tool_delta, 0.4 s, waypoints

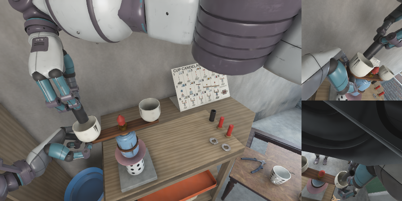R -234 198 299, 1 100 0, 16 0 -99, 20, tips 22 36 153, 34 77 155, 9 76 154. L -234 362 293, 88 37 31, 33 1 -94, 20, tips 24 -30 134, 25 -84 135, 9 -55 78. Camera 652, -6 59 80, 100 10 0

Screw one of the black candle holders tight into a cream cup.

R499505530500500500486t501514496i499493498m500494498 L500499499500500500486t500490497i502511496m500500500
